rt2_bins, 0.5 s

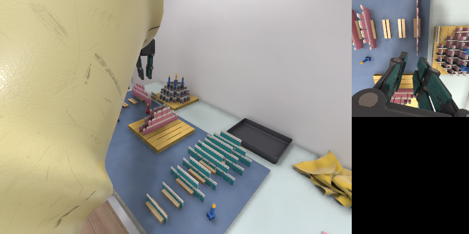R 930 17 976, -1 0 -100, 64 -77 -1, 22. Camera 232 -288 1229, 83 18 -53, 25 -97 6

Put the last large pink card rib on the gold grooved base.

0 161 150 100 128 128 184 205
